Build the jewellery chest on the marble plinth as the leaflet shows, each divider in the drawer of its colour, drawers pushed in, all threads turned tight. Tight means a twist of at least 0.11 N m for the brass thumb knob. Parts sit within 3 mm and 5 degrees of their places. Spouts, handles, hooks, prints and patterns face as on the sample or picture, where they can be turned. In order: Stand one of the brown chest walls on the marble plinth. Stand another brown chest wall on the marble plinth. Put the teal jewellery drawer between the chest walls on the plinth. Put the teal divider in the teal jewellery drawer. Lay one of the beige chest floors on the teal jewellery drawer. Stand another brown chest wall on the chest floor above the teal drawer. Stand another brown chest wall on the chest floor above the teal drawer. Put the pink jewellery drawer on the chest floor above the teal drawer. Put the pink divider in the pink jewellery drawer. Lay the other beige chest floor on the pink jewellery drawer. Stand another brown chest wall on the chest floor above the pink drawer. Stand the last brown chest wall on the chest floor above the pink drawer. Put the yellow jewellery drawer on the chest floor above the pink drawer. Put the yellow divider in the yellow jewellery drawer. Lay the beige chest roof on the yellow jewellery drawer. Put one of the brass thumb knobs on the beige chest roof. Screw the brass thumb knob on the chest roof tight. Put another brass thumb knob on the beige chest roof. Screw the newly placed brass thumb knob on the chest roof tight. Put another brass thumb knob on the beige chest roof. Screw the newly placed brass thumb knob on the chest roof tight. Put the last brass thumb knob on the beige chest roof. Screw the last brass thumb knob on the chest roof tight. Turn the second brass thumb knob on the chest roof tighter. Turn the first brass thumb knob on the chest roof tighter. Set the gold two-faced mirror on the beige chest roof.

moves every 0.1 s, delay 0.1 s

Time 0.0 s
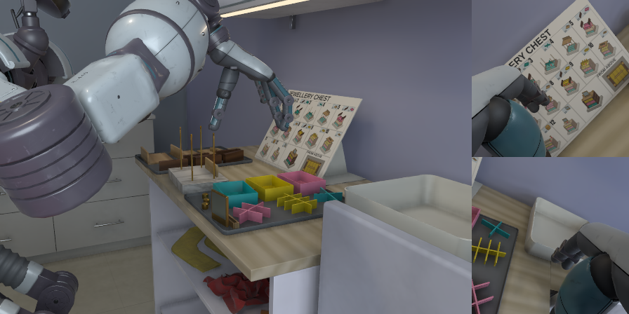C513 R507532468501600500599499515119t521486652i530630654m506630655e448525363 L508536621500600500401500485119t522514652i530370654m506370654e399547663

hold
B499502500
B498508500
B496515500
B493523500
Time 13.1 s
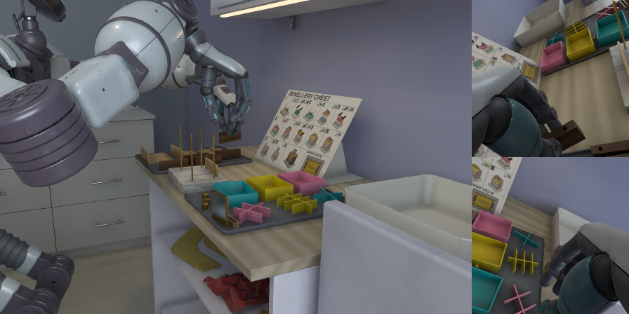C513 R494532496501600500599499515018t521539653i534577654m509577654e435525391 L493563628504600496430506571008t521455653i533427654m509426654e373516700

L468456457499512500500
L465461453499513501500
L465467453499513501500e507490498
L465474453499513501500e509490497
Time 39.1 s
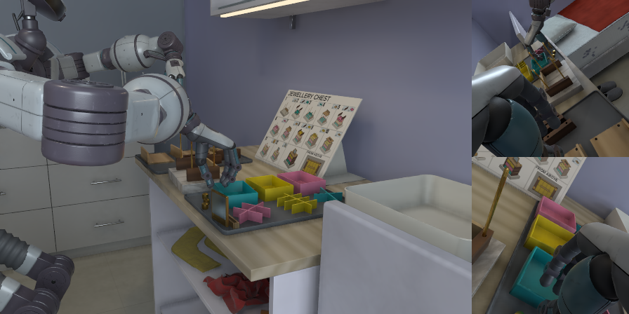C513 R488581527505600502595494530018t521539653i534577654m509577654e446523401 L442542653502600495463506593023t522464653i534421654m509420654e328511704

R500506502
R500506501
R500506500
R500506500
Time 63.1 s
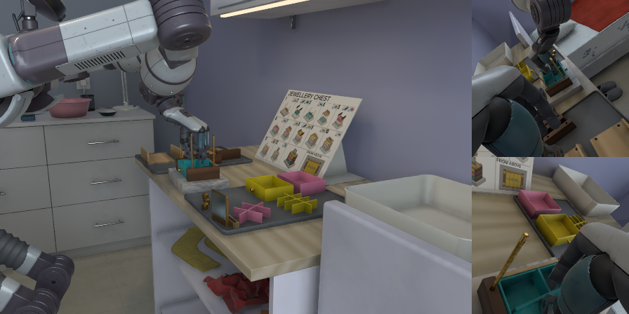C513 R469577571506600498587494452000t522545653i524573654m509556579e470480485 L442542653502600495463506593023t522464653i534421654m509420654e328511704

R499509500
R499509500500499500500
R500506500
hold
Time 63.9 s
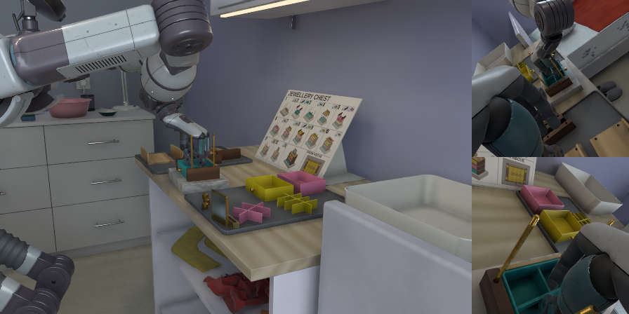C513 R469582571506600498588493453000t522545653i524573654m509556579e471482486 L442542653502600495465506593022t522463653i534421654m509420654e329511704

R500499500 L501515500500521500500t499500500i500499500m500499500
R500498500t500499500 L501521500500527500500t500496499i500502499m500502499
R500495500i500501500e498494499 L501525500500532501500t501493498i499504499m500504499e534503501
R500489500t500498500i499503500e498490496 L501529500501534501500t501490498i499506499m500505499
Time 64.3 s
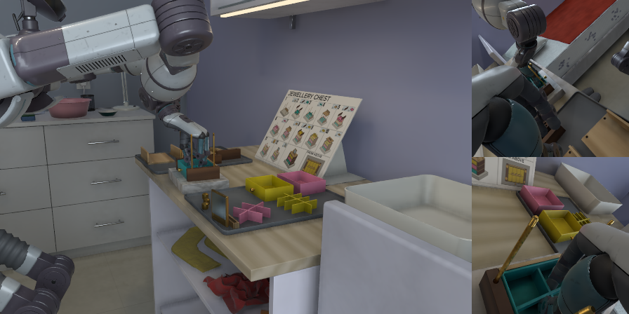C513 R468581571506600498588493453002t522543653i524575655m509556579e471482486 L442548653501600494493506600018t521460652i534422654m509422654e337513704

R500482500t500494500i499505500m500499503e497488495 L501531500501534500500t500505501i500497501m500498501
R500471500t500493500i499506500m500499504e495482493 L500533500501535500500t499509503i501496502
R501463500t500495500i500503500m500499509e493476490 L500533500501535501500t499508502i501496501
R505451499t500498500i500499500m500500506e490471486 L501533500501535501500
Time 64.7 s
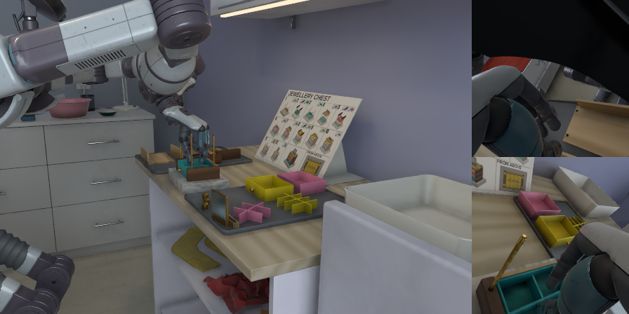C513 R469572571506600498588493453011t522537653i523581655m509555582e469474483 L442563653499600495546505589018t521461653i534422655m509422654e354515704

R510445497500500501500i500499500m500500503e489471480 L501533499501534501500
R519446494i500499500m500500503e489474475 L501529499501530500500
R529454490e490479473 L501524499501525500500
R541465486m500500503e493488472 L500518500501519500500
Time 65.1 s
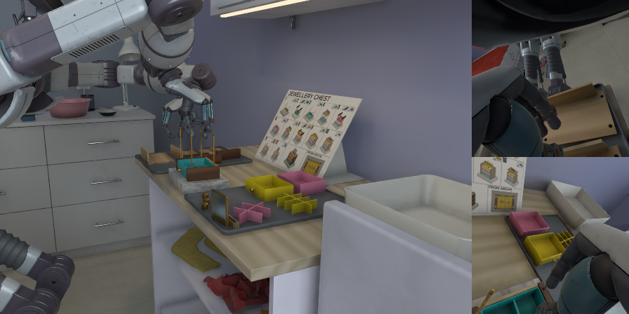C513 R472553570506600498588494453011t522536653i523580655m509554588e465466477 L442574653496600496577505564020t521462653i534422654m509422654e364518702

R551474484m500500503e495494471 L500513500501513500500
R559486481e498502473 L500507500501507500500
R564493480m500500502e500507476
R566499479e502512479 L500500500
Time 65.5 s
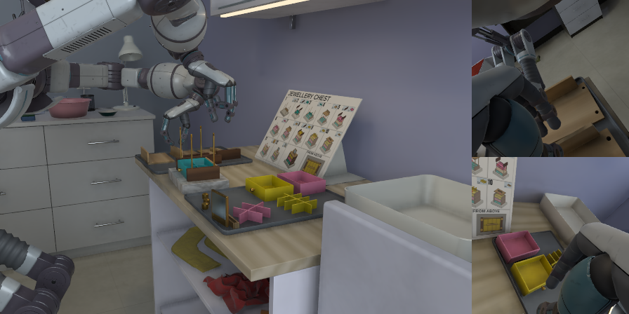C513 R492541563505600498588494453011t522536653i523580655m509554592e463463465 L442580653496600497588505547020t521462653i534422654m509422654e368520701

R566500479501500499500e502512483
R566501479e502511487
R565501480e503511491
R561501481e504512495
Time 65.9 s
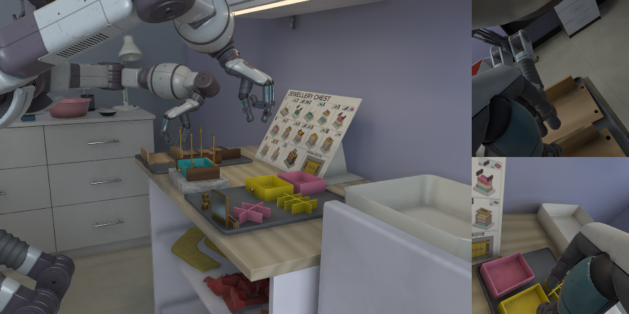C513 R519540555505600498588495453011t522536653i523580655m509554592e464467459 L442580653496600498588505547020t521462653i534422654m509422654e368520701

R556500482e504511498
R547501485e503508500
R537502489
R525501493
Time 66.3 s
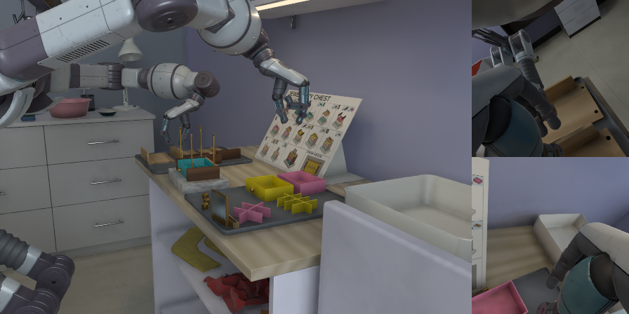C513 R544540547504600498588495453011t522536653i523580655m509554593e466472458 L442580653496600498588505547020t521462653i534422654m509422654e368520701

R515501496 L500500500
hold
R502501500
hold
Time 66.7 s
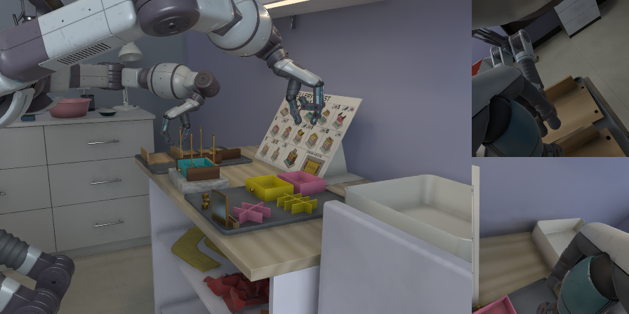C513 R549540545505600498588494453011t522536653i523580655m509554593e466473458 L442580653496600498588505547020t521462653i534422654m509422654e368520701

hold
hold
L500503500
L500505501
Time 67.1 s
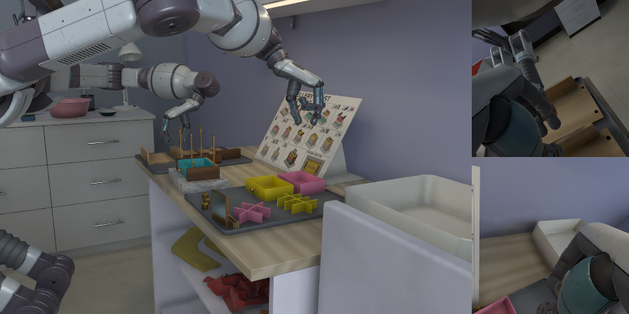C513 R549541545506600498588494453011t522536653i523580655m509554593e466473458 L442580653496600498588505547020t521462653i534422654m509422654e368520701

L500506501
L500506501
L500506500
L500506500
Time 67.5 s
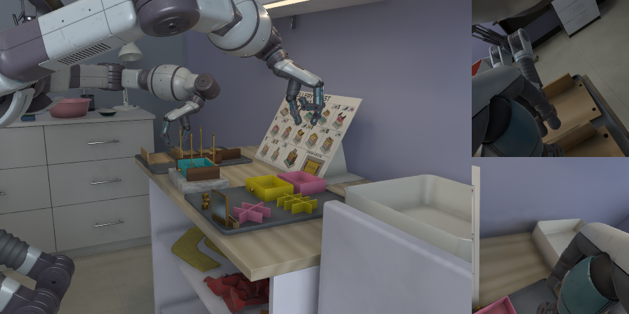C513 R549541545506600498588494453011t522536653i523580655m509554593e466473458 L442582653496600498588505547020t521462653i534422654m509422654e368520701

L500506500
L500506500
L500506500
L500506500
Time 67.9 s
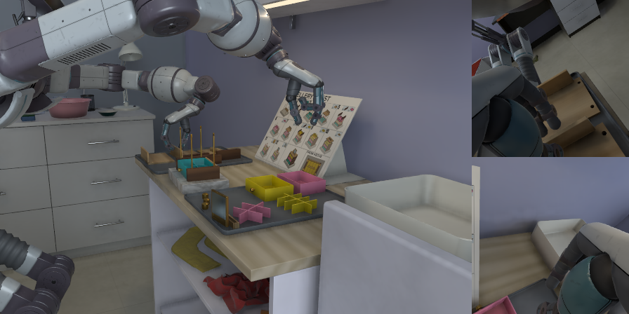C513 R549541545506600498588494453011t522536653i523580655m509554593e466473458 L442585653496600498588505547020t521462653i534422654m509422654e369521701

L500504500
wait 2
Lt500499500i500501500
Lt500496500i500504500m500504500
Li500504500
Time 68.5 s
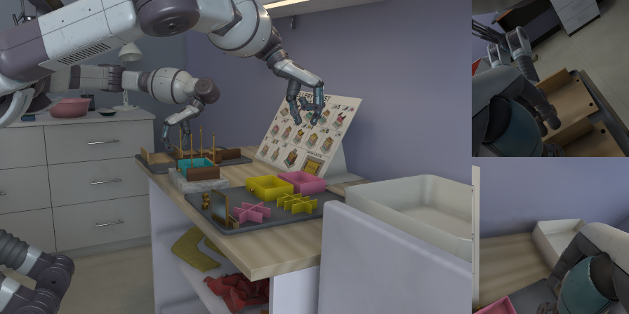C513 R549541545506600498588494453011t522536653i523580655m509554593e466473458 L442586653496600498588505547017t521461653i534423654m509423654e369522701

Lt500496500i500505500m500504500
Lt500496500i500505500m500504500
Li500505500m500504500
Lt500496500i500505500m500504500
